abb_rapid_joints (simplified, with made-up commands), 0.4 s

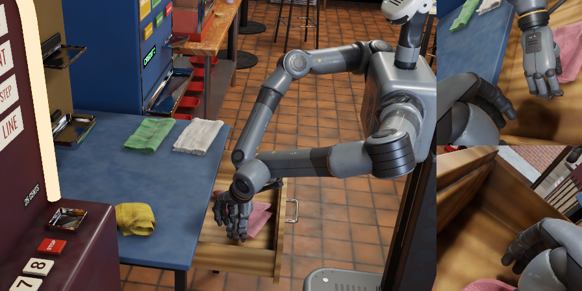R joints 99 1 -131 64 -144 -15 -103, 473 165 660, 1 9 -100, 10 99 9, 43, tips 17 14 123, 26 73 125, 6 73 124, -15 73 121. L joints 59 97 -80 121 101 -34 -25, 488 310 802, -5 9 -99, -59 80 10, 38, tips 17 -20 123, 26 -74 125, 6 -74 124, -15 -74 121. Torso joints 573. Base. Camera 403 1498 1705, 10 -87 -48, -99 -14 3
T_ROB_R: MoveAbsJ [98.8,1.1,-131.1,64.5,-143.9,-15.1,-103.1], v10, fine, tool0;
T_ROB_R: g_MoveTo 43.1;
T_ROB_R: Set_thumb [16.8,13.8,122.8];
T_ROB_R: Set_index [25.9,73.4,124.7];
T_ROB_R: Set_middle [5.6,73.3,124.4];
T_ROB_R: Set_ring [-15.0,73.4,120.9];
T_ROB_L: MoveAbsJ [58.6,96.8,-80.4,120.9,101.1,-34.0,-24.9], v10, fine, tool0;
T_ROB_L: g_MoveTo 37.9;
T_ROB_L: Set_thumb [16.8,-19.7,123.4];
T_ROB_L: Set_index [26.0,-73.9,124.5];
T_ROB_L: Set_middle [5.6,-74.2,124.3];
T_ROB_L: Set_ring [-15.0,-74.0,121.1];
Set_torso [572.8];
Set_base [0.0,0.0,0.0];

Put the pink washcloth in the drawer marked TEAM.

T_ROB_R: MoveAbsJ [99.1,1.4,-129.5,64.1,-143.6,-15.4,-103.5], v50, fine, tool0;
T_ROB_R: g_MoveTo 36.5;
T_ROB_R: Set_thumb [16.9,20.5,123.6];
T_ROB_R: Set_index [25.6,73.3,124.7];
T_ROB_R: Set_middle [5.6,73.8,124.7];
T_ROB_R: Set_ring [-14.5,73.6,120.9];
T_ROB_L: MoveAbsJ [58.6,96.8,-80.4,120.9,101.0,-34.0,-24.8], v10, fine, tool0;
T_ROB_L: g_MoveTo 37.6;
T_ROB_L: Set_thumb [16.9,-19.8,123.7];
T_ROB_L: Set_index [26.2,-73.8,124.5];
T_ROB_L: Set_middle [5.6,-74.1,124.4];
T_ROB_L: Set_ring [-15.2,-73.9,121.2];
